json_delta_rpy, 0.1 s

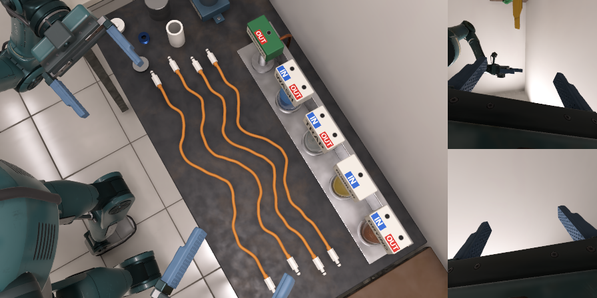R 376 -224 565, 83 55 -7, -53 77 -36, 110. L 322 110 409, 25 -97 -7, 95 22 23, 110. Base. Camera 362 -219 1140, 10 20 -97, 89 -46 0

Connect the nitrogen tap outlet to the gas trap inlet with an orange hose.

{"base": {"forward": 4.9, "left": -13.1, "turn_left": 0.4}}
